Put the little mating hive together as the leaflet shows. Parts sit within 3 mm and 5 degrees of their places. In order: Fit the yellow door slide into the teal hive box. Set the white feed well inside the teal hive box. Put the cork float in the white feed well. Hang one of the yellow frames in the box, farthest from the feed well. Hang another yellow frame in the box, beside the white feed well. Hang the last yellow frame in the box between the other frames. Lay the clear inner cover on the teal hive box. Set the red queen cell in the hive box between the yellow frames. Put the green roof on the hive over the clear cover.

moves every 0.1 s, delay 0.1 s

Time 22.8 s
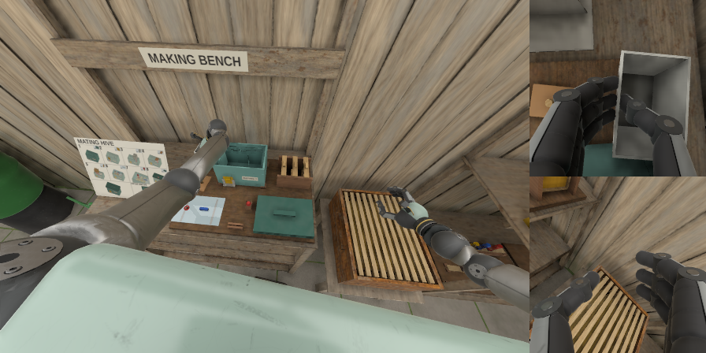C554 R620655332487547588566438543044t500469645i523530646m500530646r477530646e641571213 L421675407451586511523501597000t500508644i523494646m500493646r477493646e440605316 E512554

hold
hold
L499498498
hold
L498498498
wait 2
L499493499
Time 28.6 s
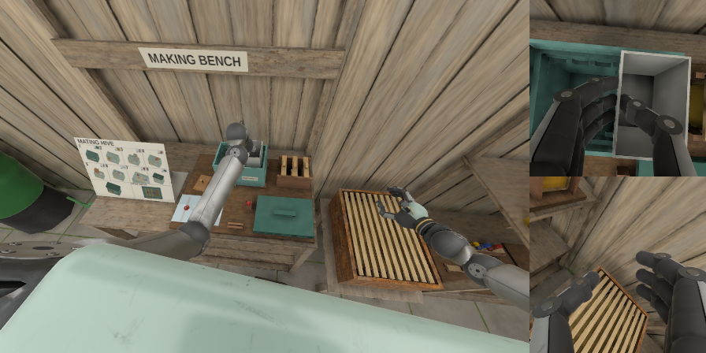C554 R620655332487547588566438543044t500469645i523530646m500530646r477530646e641571213 L478654395504587549600501491000t500508644i523494646m500493646r477493646e446629286 E512554

L499527499
L499524499
L499522499
L499515499
L499510499
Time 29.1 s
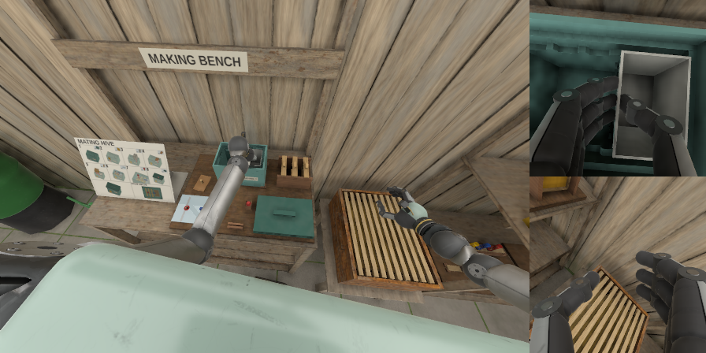C554 R620655332487547588566438543044t500469645i523530646m500530646r477530646e641571213 L478668395504587549600501491000t500508644i523494646m500493646r477493646e449631281 E512554

L498507499
L498505498
hold
L499500499
hold
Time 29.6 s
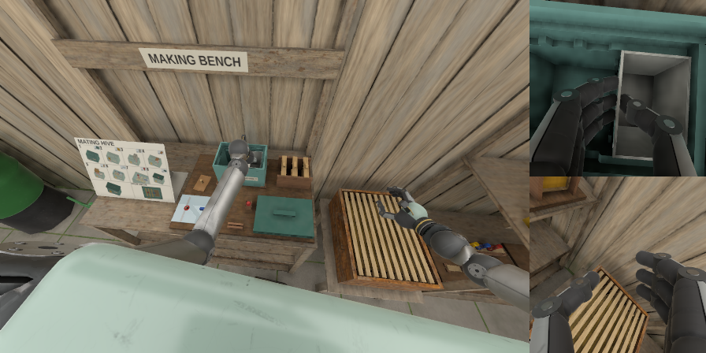C554 R620655332487547588566438543044t500469645i523530646m500530646r477530646e641571213 L478671395504587550600501491000t500508644i523494646m500493646r477493646e450632280 E512554

hold
Lt500486493i500507497m500508497r500508496
Lt500501500i500501500m500501500r500501500
Li500499500m500499500r500499500
hold
Lt500500499i500499500m500499500r500499500
Li500499500m500499500r500499500
Lt500505500i500494500m500495500r500495500
Lt500510500i500489500m500489500r500490500
Lt500511501m500490500
Lt500507501
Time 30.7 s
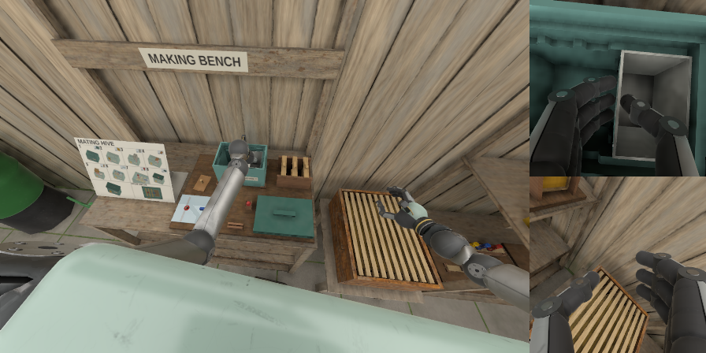C554 R620655332487547588566438543044t500469645i523530646m500530646r477530646e641571213 L478671395504587550600501491008t500514644i523487646m500488646r477488646e450632280 E512554

hold
hold
hold
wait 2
L499494496
L499488492
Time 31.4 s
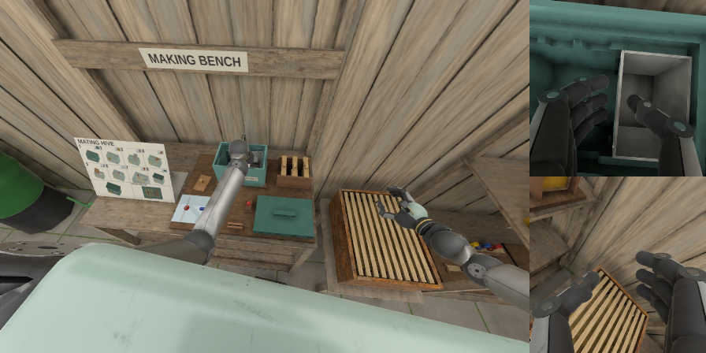C554 R620655332487547588566438543044t500469645i523530646m500530646r477530646e641571213 L478671394504587550600501491022t500520645i523481646m500481646r477481646e450632280 E512554

L498480488
L498473484501500500500
L498469483503500500500
L498469484506501500500t500502500i500498500m500498500r500498500
L496471489510505502500
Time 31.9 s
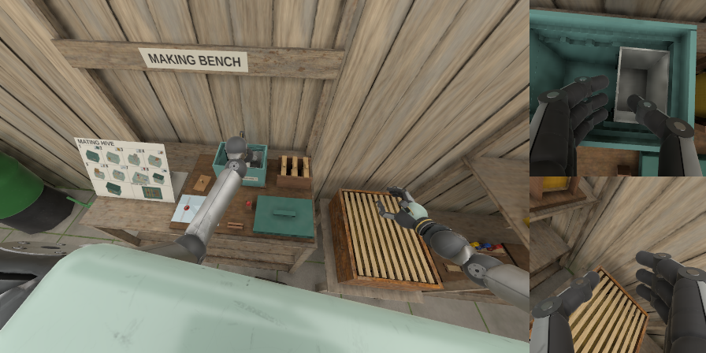C554 R620655332487547588566438543044t500469645i523530646m500530646r477530646e641571213 L477658388504585553600501491022t500520645i523481646m500481646r477481646e444633278 E512554

L494478493513510506500
L488486496513516513500
L481494496512521518500e472503482
L479499496510524521500e471501481
L478500496509525524500e470498485
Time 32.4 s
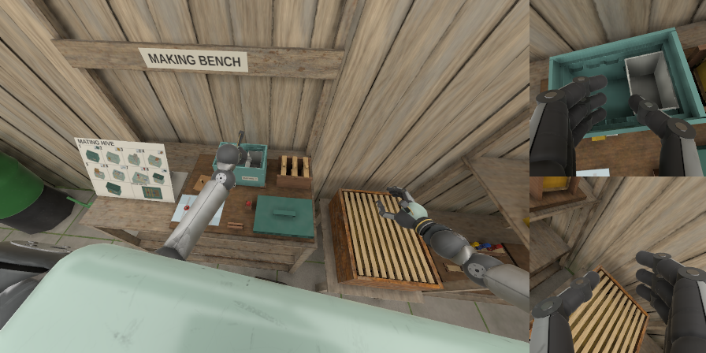C554 R620655332487547588566438543044t500469645i523530646m500530646r477530646e641571213 L471650385504572569591526467026t500522645i523479646m500479646r477479646e430635270 E512554

L479500496508525526500e466495490
L479500496507525526500e462492493
L478500496506524527500e458487497
L478500496506524528500e457482500
L478500496505524528500e457479502
